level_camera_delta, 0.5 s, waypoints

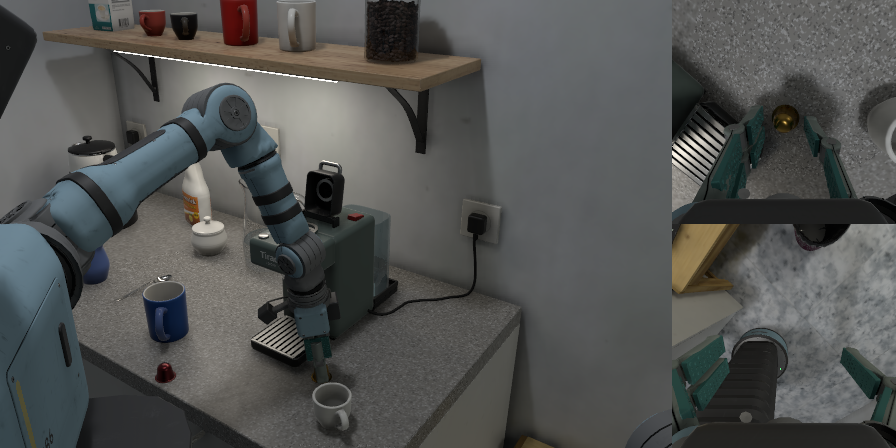R 232 549 310, 0 100 0, 16 0 -99, 120. L -32 663 894, 11 98 14, 12 12 -99, 47. Camera 698, 0 41 91, 100 1 0

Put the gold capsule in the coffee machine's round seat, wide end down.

R499500500500500500500 L501504501501500499476
